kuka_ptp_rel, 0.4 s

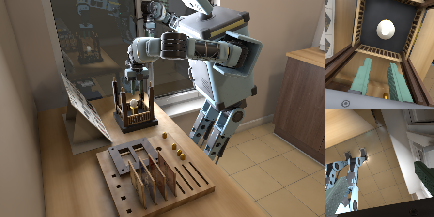R joints 107 93 -59 135 -67 111 -133, 259 -400 346, 0 0 -100, 0 -100 0, 110. L joints 124 16 -111 101 99 -71 -2, 453 37 204, 8 1 -100, -99 -13 -8, 28. Torso joints 476. Base. Camera 673 1187 757, -26 -83 -49, -95 31 -1

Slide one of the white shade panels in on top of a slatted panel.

R: PTP_REL {A1 -0.09, A2 -0.05, A3 -0.10, A4 -0.11, A5 -0.13, A6 -0.05, A7 -0.09}
L: PTP_REL {A1 1.74, A2 16.33, A3 -3.66, A4 5.70, A5 -1.05, A6 -0.28, A7 -10.51}
